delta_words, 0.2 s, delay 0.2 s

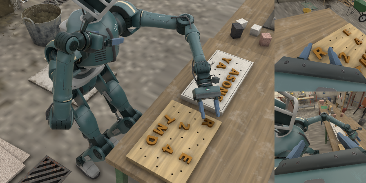R -106 646 975, 57 38 73, 81 -13 -56, 110. L 318 971 876, 14 56 -82, -99 1 -16, 54. Base. Camera 1020, 0 69 72, 100 -1 0

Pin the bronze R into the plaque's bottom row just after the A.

R right 1 L left 2 down 9 near 4 tipaway 0 B500500500
